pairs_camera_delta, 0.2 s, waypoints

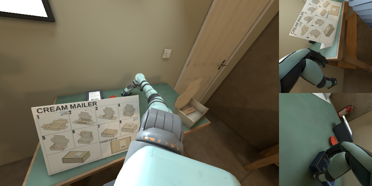R -117 22 849, -22 63 74, -89 18 -42, 46, tips 13 10 105, 17 68 105, 3 68 105. L -453 373 170, -31 65 70, -32 62 -72, 41, tips 12 -12 105, 18 -67 105, 3 -66 105. Base. Head -72 36. Camera 569, 13 -78 -61

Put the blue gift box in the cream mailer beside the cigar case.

R: position x=+1 y=-9 z=-8 grip=-15 thumb thumb_x=+2 thumb_y=+29 thumb_z=-6 index index_x=+0 index_y=-18 index_z=-3 middle middle_x=+0 middle_y=-10 middle_z=-2 | L: position x=+0 y=+0 z=+0 grip=+1 thumb thumb_x=+0 thumb_y=+0 thumb_z=+0 index index_x=+0 index_y=+0 index_z=+0 middle middle_x=+0 middle_y=+0 middle_z=+0 | base forward=+0 left=+0 turn_left=+0.0 | head pan=+0.1 tilt=+0.0
